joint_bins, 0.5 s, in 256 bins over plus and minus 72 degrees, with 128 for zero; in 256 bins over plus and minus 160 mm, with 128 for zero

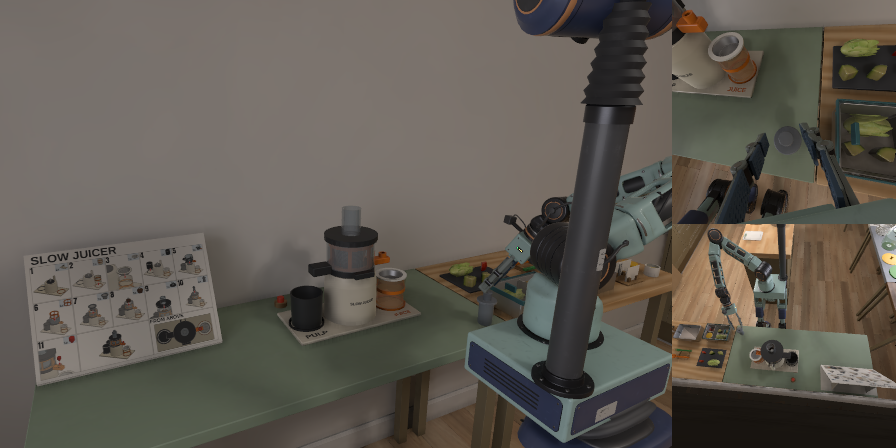R joints 110 60 75 133 112 -28 -12, 394 -206 873, 49 20 -85, 37 -93 0, 56. Torso joints 332. Base. Camera -467 737 1401, 85 -44 -29, -46 -89 1

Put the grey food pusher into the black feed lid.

123 129 118 128 119 135 133 103 128 128 128 128
